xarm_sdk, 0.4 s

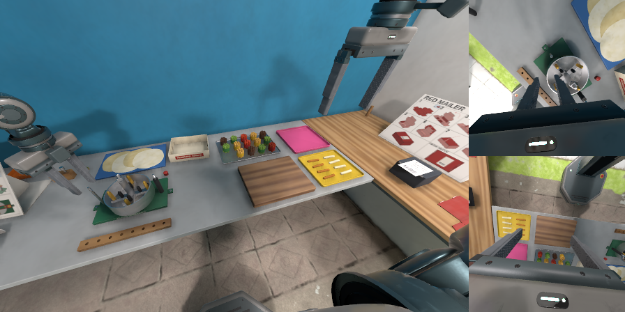R 442 -427 419, 0 0 -100, 0 100 0, 128. L 578 361 189, 0 -1 -100, 87 -49 1, 40. Base. Camera 135 -24 599, 72 -21 -67, -28 -96 0
right.set_servo_cartesian([441.5, -426.5, 418.7, 179.9, -0.1, 180.0])
right.set_gripper_position(850)
left.set_servo_cartesian([577.6, 361.4, 189.1, 179.6, 0.4, 60.5])
left.set_gripper_position(263)
base.move(0.0, 0.0, 0.0)

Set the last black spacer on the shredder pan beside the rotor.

right.set_servo_cartesian([441.6, -426.2, 419.0, 179.9, -0.1, 180.0])
left.set_servo_cartesian([548.9, 468.1, 165.7, 180.0, 0.2, 60.5])
base.move(0.0, 0.1, 0.0)
